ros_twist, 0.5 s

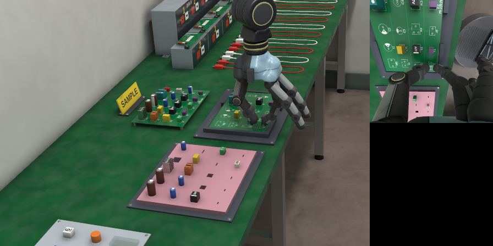R 513 77 35, -2 -1 -100, -98 -18 2, 7, tips 0 -17 176, 30 110 168, 0 14 179, -30 110 168. Camera -110 1329 736, 50 -74 -45, -85 -52 -9

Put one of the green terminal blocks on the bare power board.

twist: {linear: {x: 0.000, y: 0.000, z: -0.010}, angular: {x: 0.00, y: 0.00, z: 0.00}}
gripper: {position: 0.000}
thumb: {thumb_x: 0.000, thumb_y: 0.000, thumb_z: 0.000}
index: {index_x: 0.000, index_y: 0.000, index_z: 0.000}
middle: {middle_x: 0.000, middle_y: 0.000, middle_z: 0.000}
ring: {ring_x: 0.000, ring_y: 0.000, ring_z: 0.000}
